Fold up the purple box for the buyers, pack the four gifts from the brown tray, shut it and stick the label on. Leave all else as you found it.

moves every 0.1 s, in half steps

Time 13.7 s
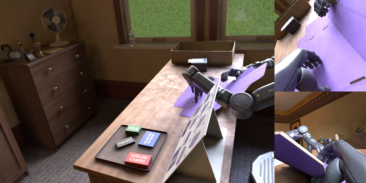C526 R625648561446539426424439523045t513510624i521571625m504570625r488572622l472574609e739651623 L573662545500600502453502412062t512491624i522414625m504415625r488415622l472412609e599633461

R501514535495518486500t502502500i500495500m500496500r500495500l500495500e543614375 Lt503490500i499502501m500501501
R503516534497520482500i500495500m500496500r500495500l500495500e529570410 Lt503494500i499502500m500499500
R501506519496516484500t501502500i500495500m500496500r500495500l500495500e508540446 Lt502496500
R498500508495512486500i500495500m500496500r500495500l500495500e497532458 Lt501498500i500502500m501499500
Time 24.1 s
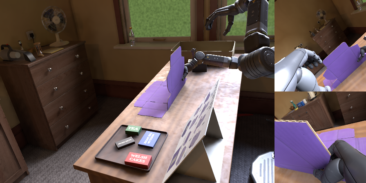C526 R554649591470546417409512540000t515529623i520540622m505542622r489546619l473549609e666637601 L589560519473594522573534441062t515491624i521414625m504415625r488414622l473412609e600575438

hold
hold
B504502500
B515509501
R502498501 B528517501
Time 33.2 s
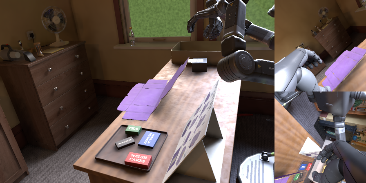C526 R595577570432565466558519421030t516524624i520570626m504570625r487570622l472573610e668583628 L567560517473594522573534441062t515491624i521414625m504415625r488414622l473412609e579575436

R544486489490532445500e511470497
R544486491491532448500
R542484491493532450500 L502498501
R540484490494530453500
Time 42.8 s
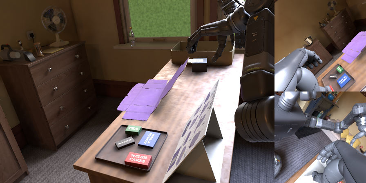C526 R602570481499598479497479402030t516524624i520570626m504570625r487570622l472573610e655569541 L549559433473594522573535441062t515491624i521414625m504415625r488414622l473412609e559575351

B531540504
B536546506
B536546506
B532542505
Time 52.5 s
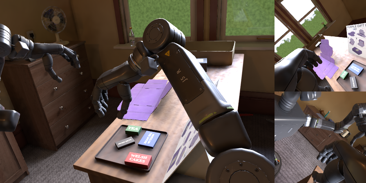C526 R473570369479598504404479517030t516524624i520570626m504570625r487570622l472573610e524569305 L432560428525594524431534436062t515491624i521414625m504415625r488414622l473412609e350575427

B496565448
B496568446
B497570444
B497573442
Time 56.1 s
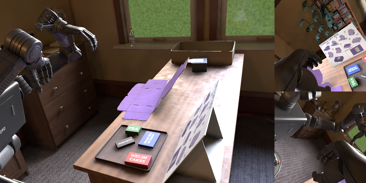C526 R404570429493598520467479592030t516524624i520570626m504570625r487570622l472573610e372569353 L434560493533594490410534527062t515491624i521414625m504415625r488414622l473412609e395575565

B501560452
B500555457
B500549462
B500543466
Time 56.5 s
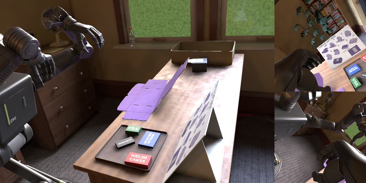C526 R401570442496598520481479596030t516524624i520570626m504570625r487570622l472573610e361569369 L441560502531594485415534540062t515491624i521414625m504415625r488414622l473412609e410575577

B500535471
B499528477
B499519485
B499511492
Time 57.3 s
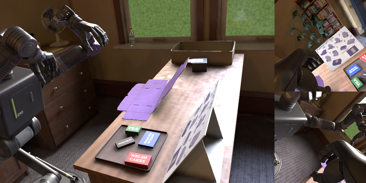C526 R401570449498598521488479597030t516524624i520570626m504570625r487570622l472573610e355569381 L445560505530594483419534547062t515491624i521414625m504415625r488414622l473412609e420575584

B500529496
B500536495
B501543495
B501548494
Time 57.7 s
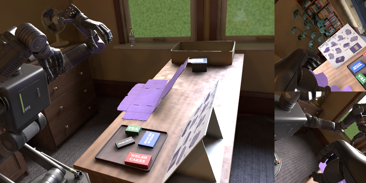C526 R404570460498598521489479597030t516524624i520570626m504570625r487570622l472573610e358569394 L449560516530594482419535547062t515491624i521414625m504415625r488414622l473412609e425576596

B501554493
B501559492
B501563492
B501566492
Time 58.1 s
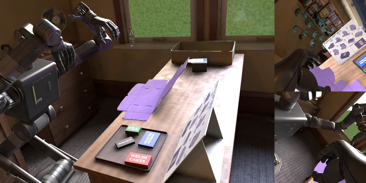C526 R410570479498598521491479597030t516524624i520570626m504570625r487570622l472573610e363569415 L456560534529594482420534549062t515491624i521414625m504415625r488414622l473412609e435575616

B501569492
B501572491
B502573490
B502573490
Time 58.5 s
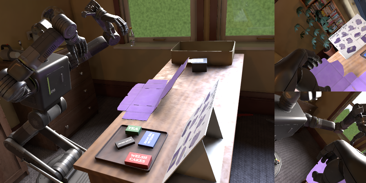C526 R420570508499598521494479598030t516524624i520570626m504570625r487570622l472573610e371569442 L468560561529594481421534551062t515491624i521414625m504415625r488414622l473412609e448575640

B501571491
B501571491
B501569492
B501566492
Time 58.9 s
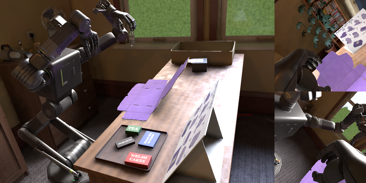C526 R430570533499598521496479598030t516524624i520570626m504570625r487570622l472573610e379569468 L479560585528594480423534553062t515491624i521414625m504415625r488414622l473412609e461575664

B501562492
B501558492
B501553493
B501548494
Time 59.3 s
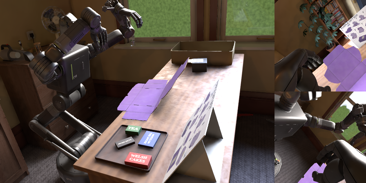C526 R439570553500598521498479598030t516524624i520570626m504570625r487570622l472573610e386569489 L489560605528594480424534555062t515491624i521414625m504415625r488414622l473412609e472575684

B501541495
B500535496
B500527497
B500519498
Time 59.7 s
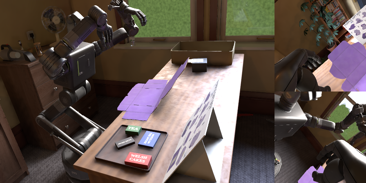C526 R444570566500598521499479598030t516524624i520570626m504570625r487570622l472573610e390569502 L495560617527594479424534556062t515491624i521414625m504415625r488414622l473412609e479575696

B500512498
hold
hold
hold
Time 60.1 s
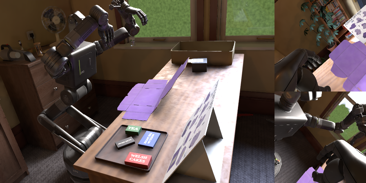C526 R445570568500598521500479598030t516524624i520570626m504570625r487570622l472573610e391569505 L496560619527594479425534556062t515491624i521414625m504415625r488414622l473412609e480575698

hold
hold
hold
hold
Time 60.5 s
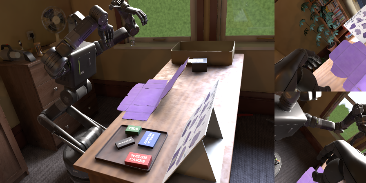C526 R445570568500598521500479598030t516524624i520570626m504570625r487570622l472573610e391569505 L496560619528594479425534556062t515491624i521414625m504415625r488414622l473412609e480575699

hold
hold
R499500502
R503504503502500499500
R511512507504502499500
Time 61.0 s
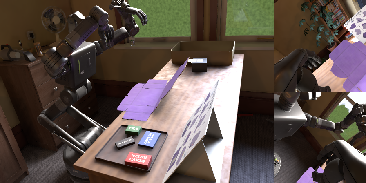C526 R446571569500598522500478598030t516524624i520570626m504570625r487570622l472573610e391569505 L496560619528594479425534556062t515491624i521414625m504415625r488414622l473412609e480575699

R522522512509504498500
R531534517512504495500
R539544523514506494500
R545554527519508493500
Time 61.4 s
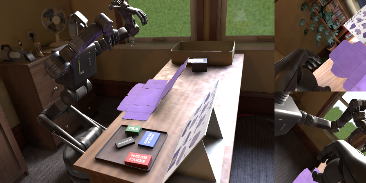C526 R453578573504595530502470595030t516524624i520570626m504570625r487570622l472573610e393574504 L496560619528594479425534556062t515491624i521414625m504415625r488414622l473412609e480575699

R550562530521510493500
R551570533523512492500e516564488
R552578537525514490500e514574487
R552584539528516487500e511580489
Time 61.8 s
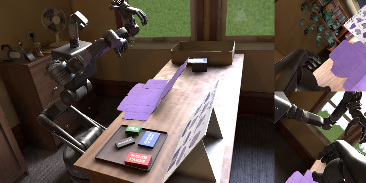C526 R465593580512589545508454588030t516524624i520570626m504570625r487570622l472573610e397586502 L496560619527594479425534556062t515491624i521414625m504415625r488414622l473412609e480576698

R551588541528520487500e507582491
R545588541529522485500e500586492
R540590542529526485500e497592495
R533592540529528485500e492596498
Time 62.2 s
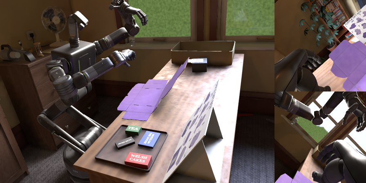C526 R475612589529576558516436575030t515524624i520570626m504570625r487570622l472573610e397603500 L496560619527594479425534556062t515491624i521414625m504415625r488414622l473412609e480576699

R525586536529530485500e485596502
R516584531528534487500e476598504
R507576527526538488500e469594508
R499572520526540488500e464592511
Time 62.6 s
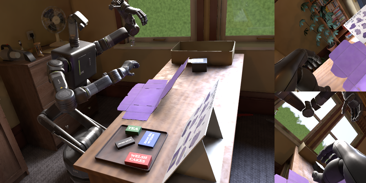C526 R479628596550561562526422556030t515524624i520570626m504570625r487570622l472573610e393623501 L496560619528594479425534556062t515491624i521414625m504415625r488414622l473412609e480575699

R491564512524542490500e457588513
R484562504522544494500e452584516
R478552498520544495500e449576519
R472550490519546499500
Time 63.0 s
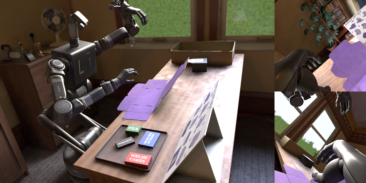C526 R477639596568550554535414536030t515524624i520570626m504570625r487570622l472573610e383639504 L496560619527594479425534556062t515491624i521414625m504415625r488414622l473412609e480575699

R465544482516546500500
R461540477515546504500
R458536472513544506500
R457532469511540507500
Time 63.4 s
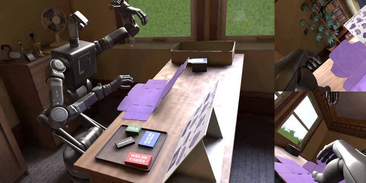C526 R469648590582547533546412511030t515524624i520570626m504570625r487570622l472573610e372651508 L496560619527594479425534556062t515491624i521414625m504415625r488414622l473412609e480575699

R457530467508538508500
R457526469508534510500
R460522472506530510500
R463518475504526509500
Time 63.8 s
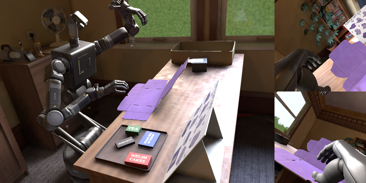C526 R460654583584552516553415495030t515524624i520570626m504570625r487570622l472573610e362656512 L496560619528594479425534556062t515491624i521414625m504415625r488414622l473412609e480575699

R468516479504522507500
R474512482502518507500
R481508486503512505500
R489502493501506502500
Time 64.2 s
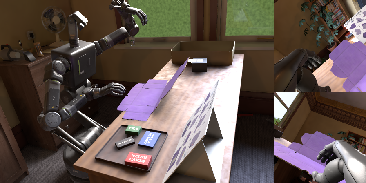C526 R456656579583555508556418487030t515524624i520570626m504570625r487570622l472573610e357659514 L496560619527594479425534556062t515491624i521414625m504415625r488414622l473412609e480575699

R494500498
hold
hold
L498504499
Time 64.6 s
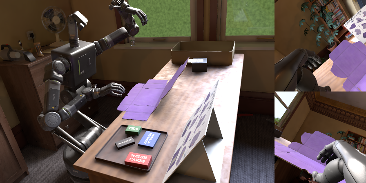C526 R455657579583555508556418487030t515524624i520570626m504570625r487570622l472573610e357659514 L496560619528594479425534556062t515491624i521414625m504415625r488414622l473412609e480575699

L501540488497498503500
L506580477495498509500
L510606470494498513500
R500498500 L511608468494498513500
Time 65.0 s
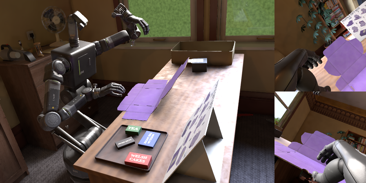C526 R455657579583555508556418487030t515524624i520570626m504570625r487570622l472573610e357659514 L497576614522595477422531554062t515491624i521414625m504415625r488414622l473412609e482584700

L510606470494496513500
L508604469495498511500e506556510
L508604469493498511500e503556511
L508604469492498512500e502558507
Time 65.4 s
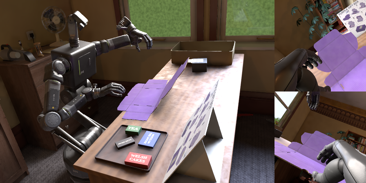C526 R455657579583555508556418487030t515524624i520570626m504570625r487570622l472573610e357659514 L499598607514595473419527551062t515491624i521414625m504415625r488414622l473412609e484595701

L508606469494496513500e502556499
L509606467494496513500
L508606469493498511500
L508606469493498511500
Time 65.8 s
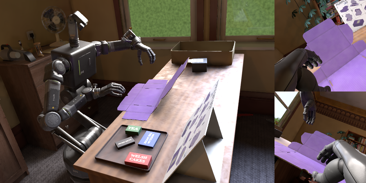C526 R455657579583555508556418487030t515524624i520570626m504570625r487570622l472573610e357659514 L501618601507595470416522549062t515491624i521414625m504415625r488414622l473412609e484608701

L508606469495498511500
R500500500 L508604469495496511500e495552495
R502516499 L508606469494496513500
R509530498 L510604472493498511500
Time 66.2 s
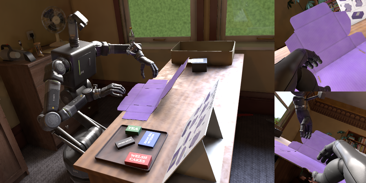C526 R456659579583555508556418487030t515524624i520570626m504570625r487570622l472573610e357659514 L503642594499594466413516546062t515491624i521414625m504415625r488414622l473412609e483619699

R513538497 L506608477493498509500
R520534495 L504604486496498505500
R525520492 L502576494
R530506490 L501546498
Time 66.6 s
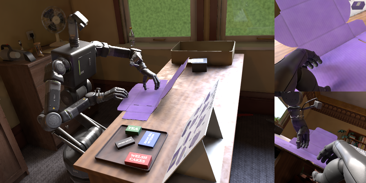C526 R460665578583555508556418487030t515524624i520570626m504570625r487570622l472573610e357660515 L504660591496593464412514545062t515491624i521414625m504415625r488414622l473412609e480630699

R535498487 L498526499e498506501
R532500488 L498526501t499500501
R523500492 L498526499
hold
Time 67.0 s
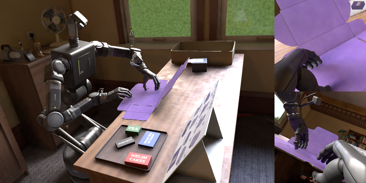C526 R466665576583555508556418487030t515524624i520570626m504570625r487570622l472573610e361660515 L504661591495593463412514545061t517491624i521414625m504415625r488414622l473412609e480629699

L499526498t497502501
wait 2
Lt496502501
R503500497
R504500495 Lt496503501
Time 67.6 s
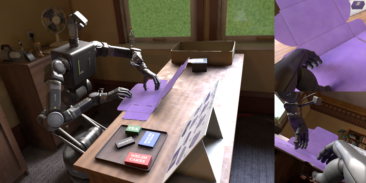C526 R466665576583555508556418487030t515524624i520570626m504570625r487570622l472573610e361661515 L504661591495593463412513546061t516491625i521414625m504415625r488414622l473412609e480629699

Lt496503500
hold
Lt495503500
Lt495503500
R500494500499506498500t500504500i501494500m500495500r500495500l500495500
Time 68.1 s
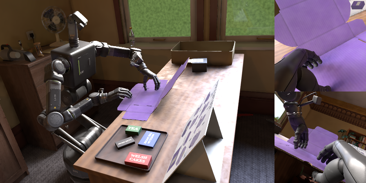C526 R466665576583555507556418487030t515524624i520569626m504570625r487570622l472573610e361660515 L504661591495593463412513546062t516491625i521414625m504415625r488414622l473412609e480629699

R498486501498516493500 Lt495503499
R498480501499520496500i500494500m500494500r500495500l500495500
R502478499504514509500t499499500i500494500m500494500r500495500l500494500 Lt495504499
R505478497508506523500t500499500i500494500m500494500r500495500l500494500
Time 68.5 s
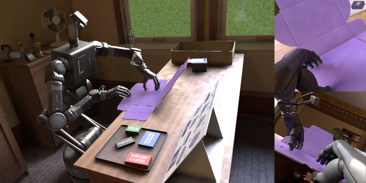C526 R466661575582557499556419480022t515525624i521562626m504562626r487563622l472565610e362664519 L504661591495593463412513546062t516492624i521414625m504415625r488414622l473412609e480629698

R507476496509502527500i500494500m500494500r500495500l500494500
R509478496509500527500t500501500i500494500m500494500r500495500l500494500e543482487
R509478496509500527500i500494500m500494500r500495500l500494500
R511478497511500528500i500493500m500494500r500495500l500494500
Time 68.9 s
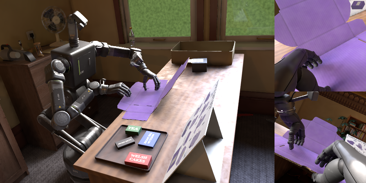C526 R467659575572570502568431476019t514521625i521555626m504556626r487558622l472559610e370662517 L504661591495593463412513545062t515492624i521414625m504415625r488414622l473412609e480629698

R511480497510500530500t501507499i500497499m500499499r500494500l500493500 Lt495503501
R514480495510500530500t502518496i499493497m500498498r500493500l500494500
R514480494509498527500t504531491i499489494m501495497 Lt494504501
R514482494509500527500t505540484i499484491m501492495e550472491
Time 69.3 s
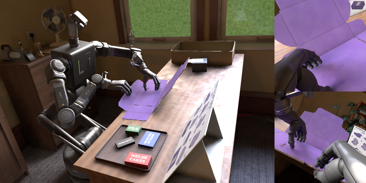C526 R469655575554583509582450472000t515532623i521546623m504550623r487550622l472551610e380658516 L504661591495593463412513546062t515491625i521414625m504415625r488414622l473412609e480629698

R514484494510500525500t505533486i499488493m501493496e548472492
R516486494508500523500t504531486i499485493m500493497r501494497l500498500
R516488494507500521500i500484493m500493498
R514490494505500518500t505531486i499483492 Lt494504499
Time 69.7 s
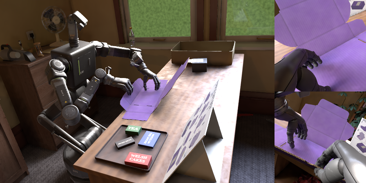C526 R471653574541590513588464470000t514534623i520546623m504548623r487548621l472550610e388653515 L504661591495593463412513545062t515492625i521414625m504415625r488414622l473412609e480629698

Rt505532485
R505496497r501497499
hold
hold
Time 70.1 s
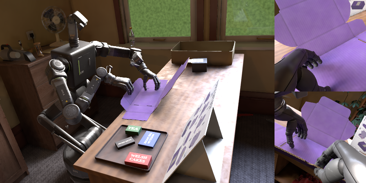C526 R471653574538591514589467470000t515534623i520545623m504547623r488548621l472549610e390652515 L504661591495593463412513545062t515492624i521414625m504415625r488414622l473412609e480629698

R509494496501502502500 Lt497500500i500502500m500502500r500502500l500503500
R517492492501502504500 Lt499496500i500505500m500505500r500505500l500506500
R524490490505502514500 Lt500495500m500505500l500506500
R528492489507502521500 Lt499495500i500505500m500505500r500505500l500505500
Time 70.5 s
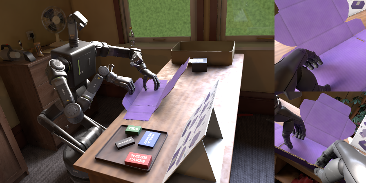C526 R474652572534593515590471468000t514534623i520545623m504547623r488548622l472549610e393651516 L504661591495593464412513546055t516489624i521418625m504418625r488418622l473417609e480629699

R530492490510500525500 Lt499499501i500501500m500501500r500504500
R527492493510500525500 L498520499t499491500i499505500m500503500
R520496495507500519500 L498504499t500478497i499512499m500506499
R513498499504500509500 L501480502t501468493i499518497m500510498
